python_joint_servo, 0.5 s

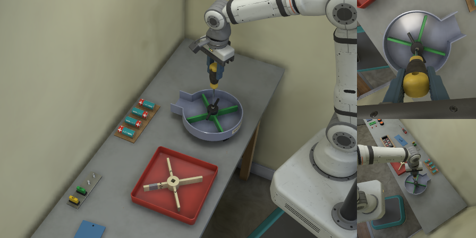R joints -15 10 110 0 60 -71, 491 118 265, 0 0 -100, 100 -7 0, 31. Torso joints 487. Base. Camera -209 954 1268, 48 -46 -75, -69 -72 0
arm.servo_j([-0.268, 0.180, 1.923, 0.002, 1.041, -1.232])
arm.gripper.move(0.031)
torso.move(0.487)
base.move(0.000, 0.000, 0.000)

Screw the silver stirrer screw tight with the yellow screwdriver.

arm.servo_j([-0.267, 0.169, 1.938, -0.003, 1.038, -2.431])
arm.gripper.move(0.001)
base.move(0.000, 0.000, 0.001)
